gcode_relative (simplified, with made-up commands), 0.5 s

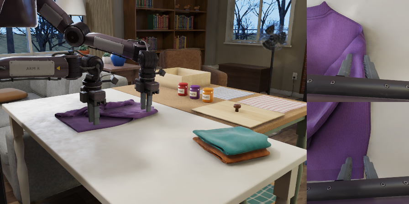R 310 -102 33, -1 3 -100, 37 -93 -4, 26. L 538 -6 36, -3 7 -100, 36 -93 -7, 26. Base. Camera 223 -1118 367, 29 92 -26, 95 -30 0

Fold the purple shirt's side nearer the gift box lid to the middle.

T1 G91 G1 X0.1 Y0.4 Z-17.8
T2 G91 G1 X0.1 Y0.1 Z-18.6
